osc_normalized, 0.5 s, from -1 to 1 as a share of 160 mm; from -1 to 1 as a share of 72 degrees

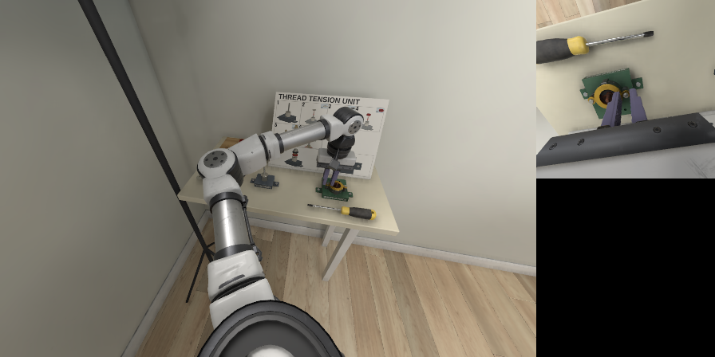R 730 -204 53, 0 0 -100, 16 99 0, 16. Base. Head 1 42. Camera 253 2 496, 74 2 -67, 2 -100 0

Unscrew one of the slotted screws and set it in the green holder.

[-0.003, -0.001, 0.000, -0.001, 0.000, -0.260, 1.00, 0.000, 0.000, 0.000, 0.000, 0.000]
